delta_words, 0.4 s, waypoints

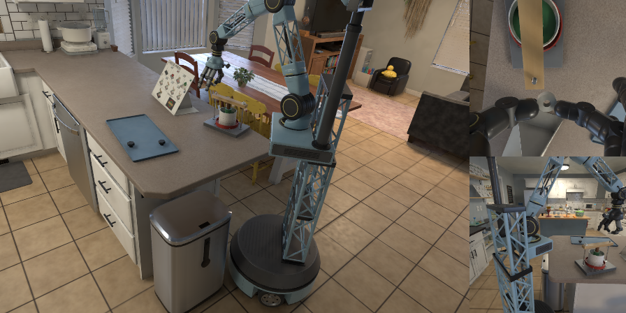R -70 650 1889, -5 100 -3, -59 -6 -80, 18, tips 0 -23 158, 30 94 176, 0 18 160, -30 95 176. Base. Camera 923, 5 52 85, 100 -10 0

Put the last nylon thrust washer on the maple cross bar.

R right 19 down 20 away 15 tipright 1 close 15t500504498i500502499m500495498r500501499 B500500500
